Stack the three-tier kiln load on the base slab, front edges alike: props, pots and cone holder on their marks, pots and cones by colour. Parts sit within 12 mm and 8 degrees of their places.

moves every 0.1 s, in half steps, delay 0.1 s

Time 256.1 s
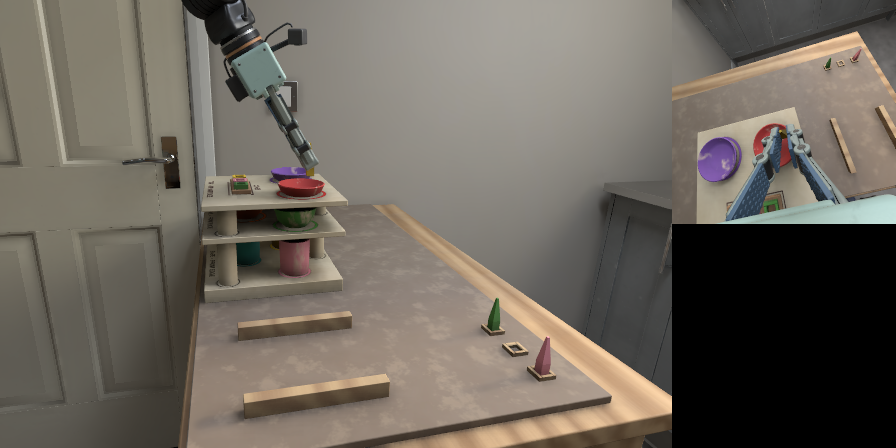C517 R485529436548587512524500403012e392447367

R410500560
R410502560
R409506559
R412510556
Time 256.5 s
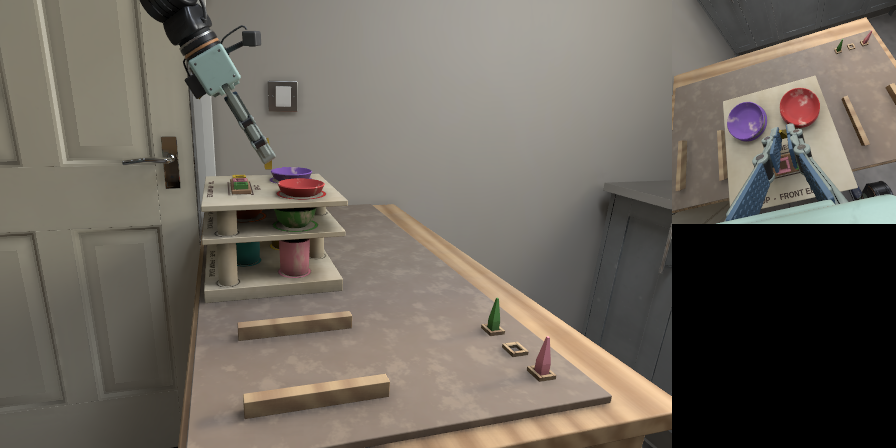C517 R466530449548587512524500403012e385446369

R431518543
R455522530
R478516514
hold
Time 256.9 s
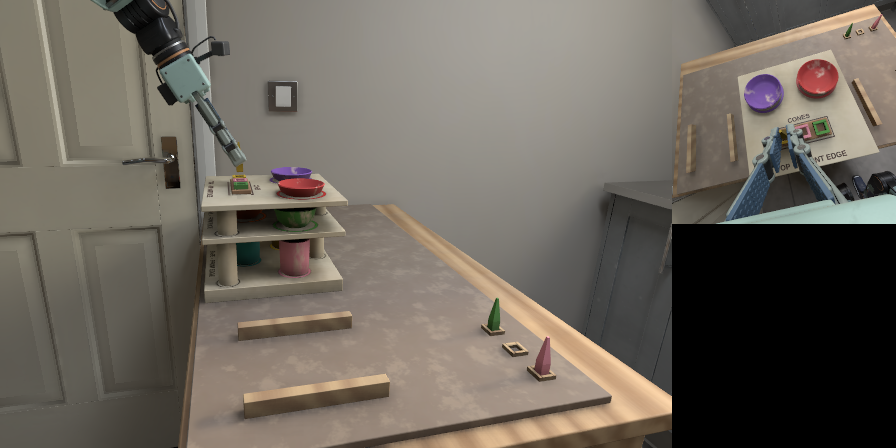C517 R452533458548587512524500403012e383446373

R500500500
hold
hold
hold
R503510499
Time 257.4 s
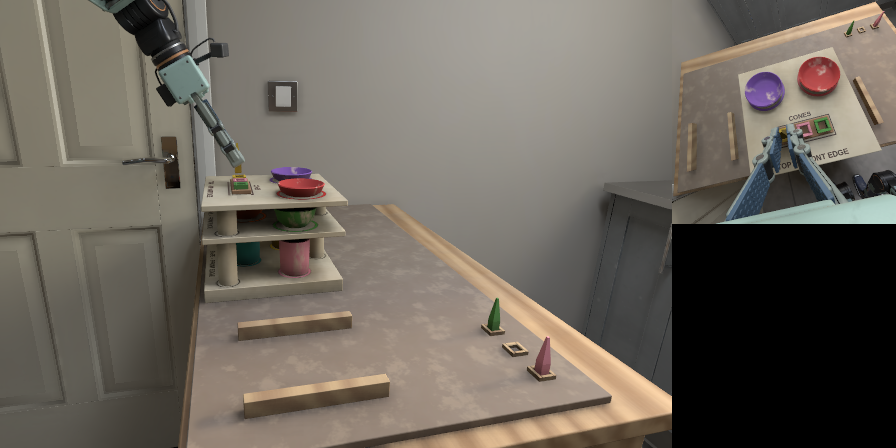C517 R452533458548587512524500403012e383446373

R504518500
R504520500
R500514500
hold
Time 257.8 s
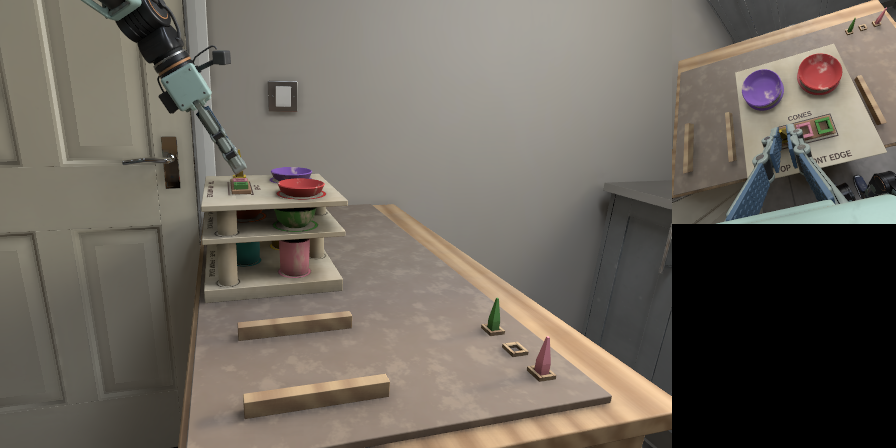C517 R453537458548587512524500403012e384447374

R500502500
R500502500499500502500
hold
hold
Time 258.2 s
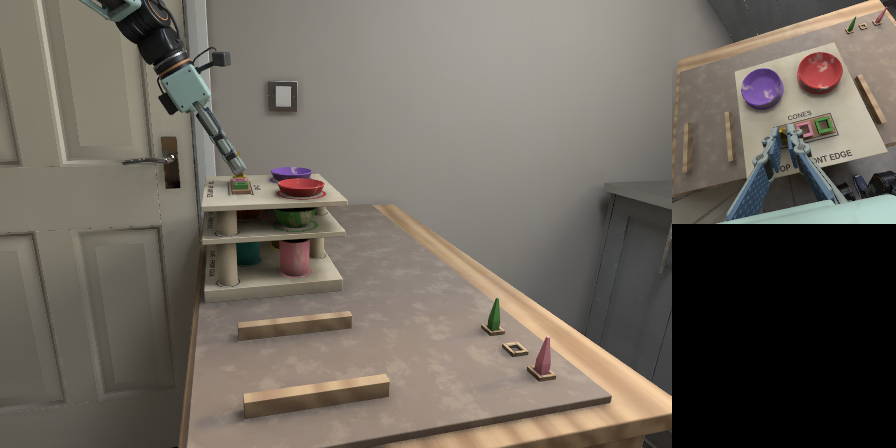C517 R453537458547587512524500403011e384447374

R500502500500500500510
R500502500500500500507
hold
hold
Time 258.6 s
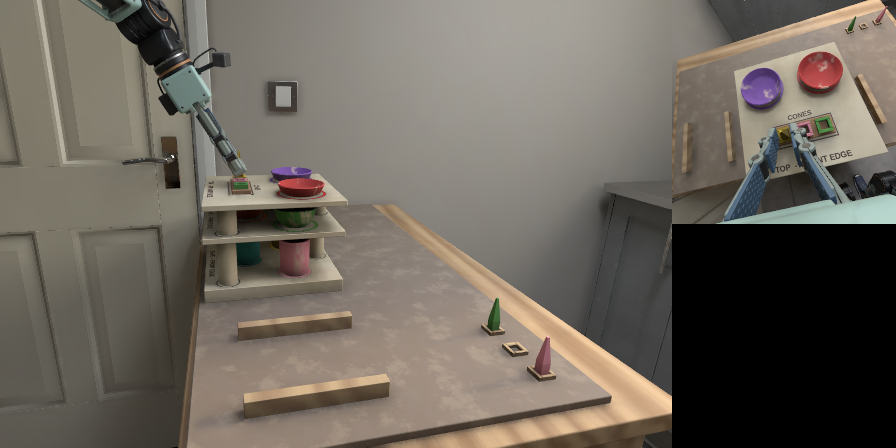C517 R453537458548587512524500403019e384447374

hold
hold
R488476497
R475452493
R468438487
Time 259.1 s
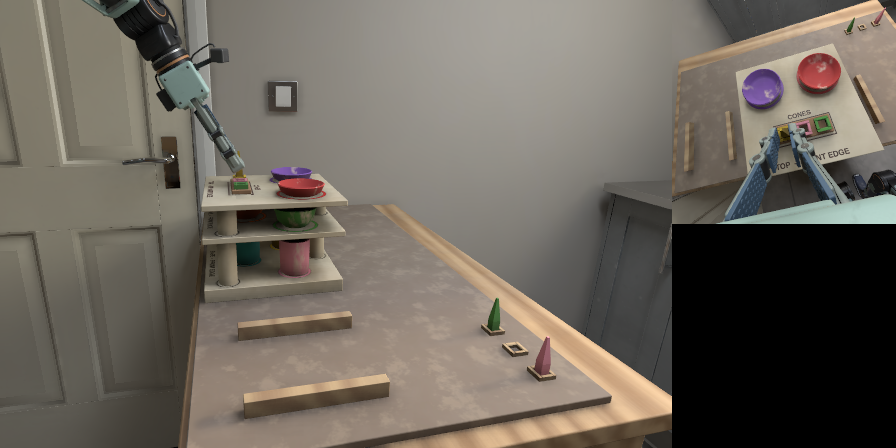C517 R451534457548587512524500403019e383446373

R477440483
R513458468
R549478452500500500503
R576498441
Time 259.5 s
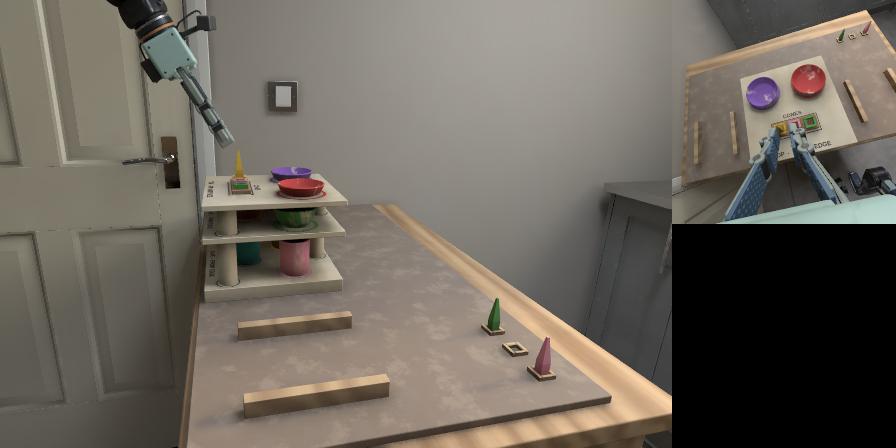C517 R450523452548587512524500403019e378444367

R587508437
R589514436
R594518436
R592520439
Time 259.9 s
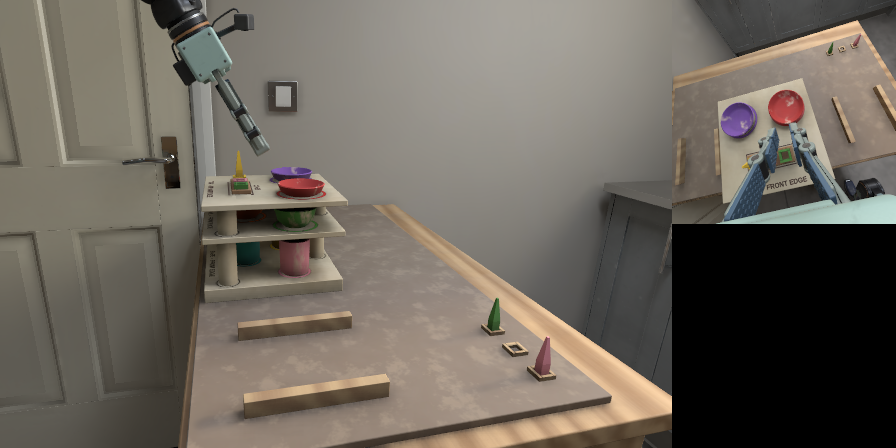C517 R469525438547587512524500403022e380443364

R592520439500502500503
R592518439
R592518439499500497503
R591520441
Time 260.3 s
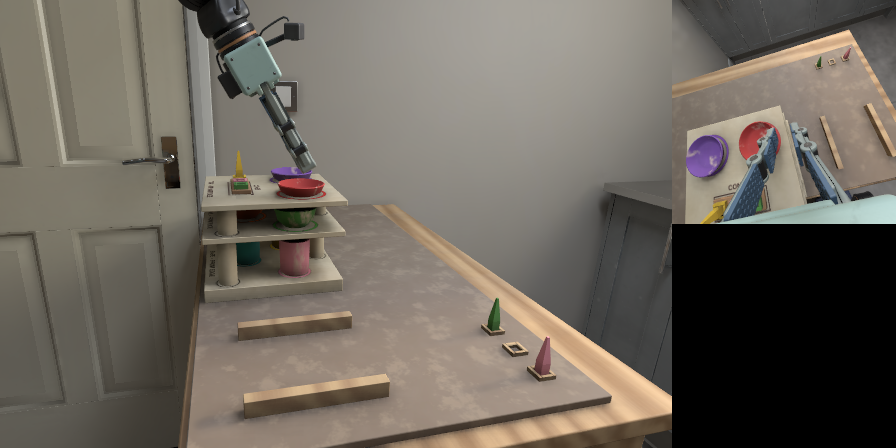C517 R489529425547588512524500403026e388445363

R591522441
R594528440
R592530446e567528489
R592534450
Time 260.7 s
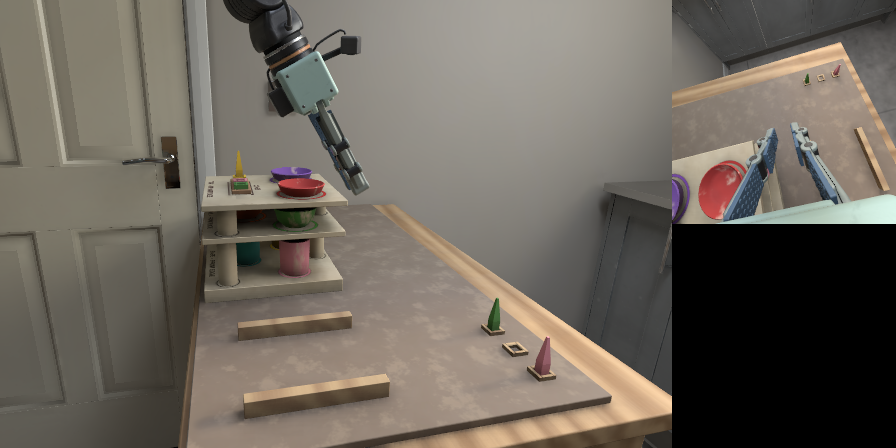C517 R509535412547587512524500403026e399449363

R591540452500500500503
R590548458
R591554461
R588562468
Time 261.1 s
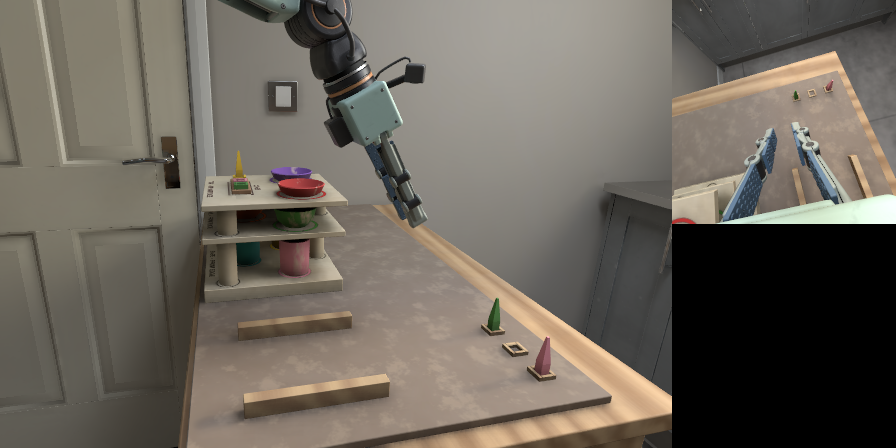C517 R529544402546588512524500403029e416458361

R582568474
R576576484
R570580493
R555570501
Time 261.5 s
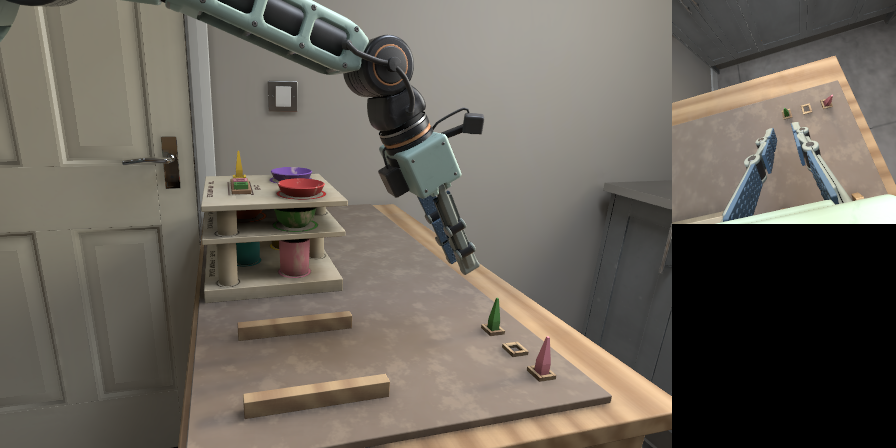C517 R547560397546588512524501403029e432473361

R535554505
R517526506
R505508503
hold
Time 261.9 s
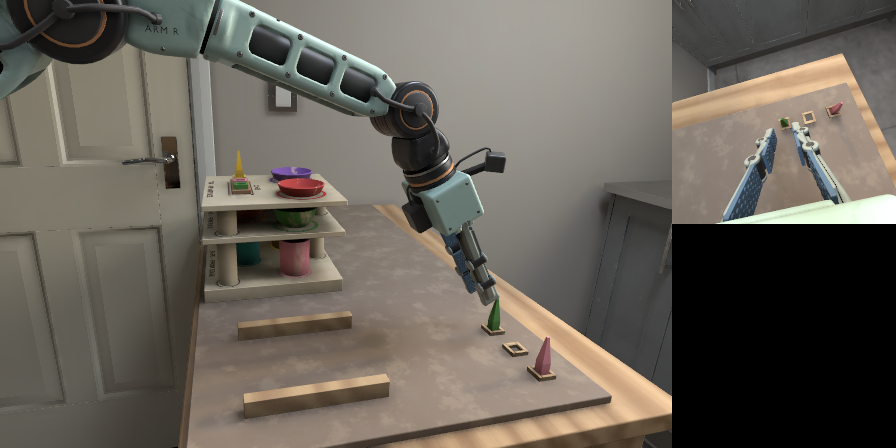C517 R553569397547588512524500403029e440484362

hold
hold
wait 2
R509516504
R519536507
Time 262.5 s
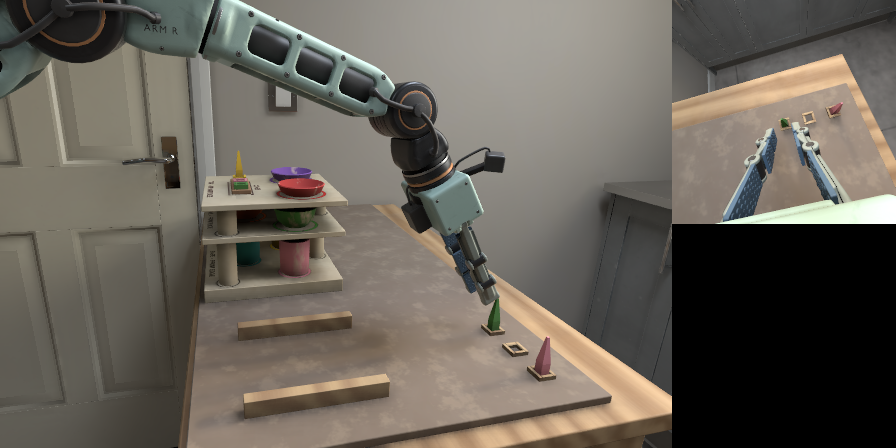C517 R553569397547587512524500403029e440484362

R527552508
R530552507
R523538507
R514522504
